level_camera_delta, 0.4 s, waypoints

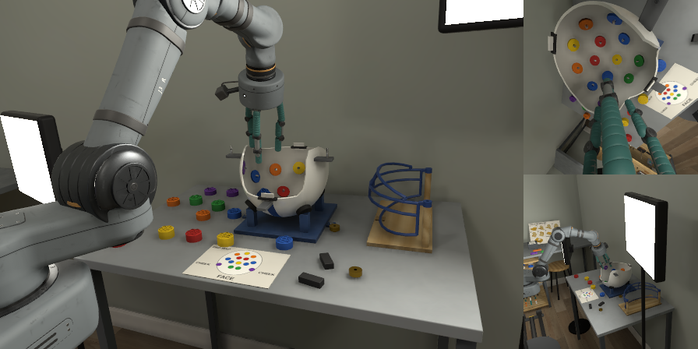R -12 219 954, -4 92 40, 68 32 -67, 61. Base. Camera 437, -2 29 96, 100 7 0

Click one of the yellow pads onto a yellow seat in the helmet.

R417497482488506488500 B500500500
